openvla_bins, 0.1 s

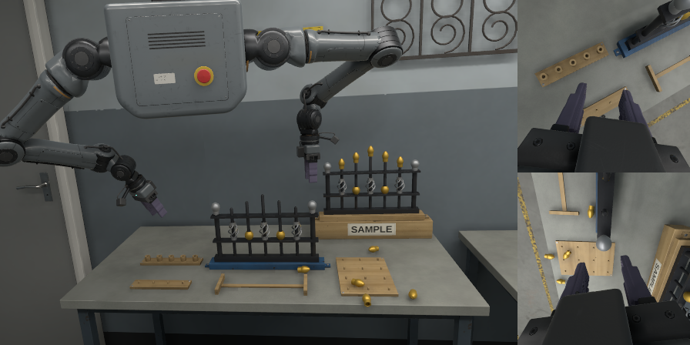R 187 17 1397, 6 97 23, -10 -23 97, 48. L -365 143 1418, 43 76 49, 71 4 -70, 48. Base. Camera 1468, -6 -97 -24

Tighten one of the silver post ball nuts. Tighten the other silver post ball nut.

128 131 129 125 103 123 129 142 124 130 121 123 134 131 128 128 128
